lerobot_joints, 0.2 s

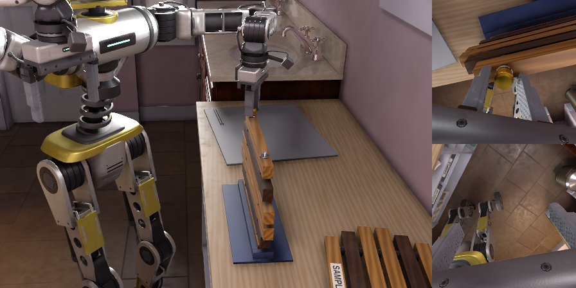R joints -7 123 29 111 -52 95 -147, 336 -322 437, 0 0 -100, 0 -100 0, 110. L joints 89 51 -81 115 -87 98 79, 394 194 275, -1 0 -100, 26 -97 0, 34. Torso joints 469. Base. Camera 1054 -799 778, -55 70 -46, 78 62 1
{"right_j1.pos": -7.0, "right_j2.pos": 123.1, "right_j3.pos": 29.0, "right_j4.pos": 111.1, "right_j5.pos": -52.1, "right_j6.pos": 94.6, "right_j7.pos": -146.6, "right_grip.pos": 100, "left_j1.pos": 89.0, "left_j2.pos": 50.9, "left_j3.pos": -80.7, "left_j4.pos": 114.9, "left_j5.pos": -86.8, "left_j6.pos": 98.3, "left_j7.pos": 79.4, "left_grip.pos": 31, "t1.pos": 469.4, "forward.pos": 0.0, "left.pos": 0.0, "turn_left.pos": 0.0}

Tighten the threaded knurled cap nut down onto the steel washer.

{"right_j1.pos": -7.0, "right_j2.pos": 123.1, "right_j3.pos": 29.0, "right_j4.pos": 111.1, "right_j5.pos": -52.0, "right_j6.pos": 94.6, "right_j7.pos": -146.6, "right_grip.pos": 100, "left_j1.pos": 88.8, "left_j2.pos": 51.0, "left_j3.pos": -80.4, "left_j4.pos": 114.9, "left_j5.pos": -86.7, "left_j6.pos": 98.3, "left_j7.pos": 107.3, "left_grip.pos": 31, "t1.pos": 469.3, "forward.pos": 0.0, "left.pos": 0.0, "turn_left.pos": 0.0}
